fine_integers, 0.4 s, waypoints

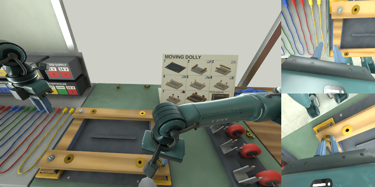R 296 -50 64, 1 -1 -100, 23 97 -1, 16. L 418 380 166, 0 0 -100, -25 -97 -1, 34. Base. Camera 116 4 474, 80 4 -60, 5 -100 0
29562,-4971,6360,3637,31145,-95,1597,41827,38045,16551,-31104,4026,-44,3413,0,0,0

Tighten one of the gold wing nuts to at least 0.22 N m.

29561,-4972,6360,3663,31142,-92,3391,41854,38085,16510,-31106,4028,-42,3413,13,5,0
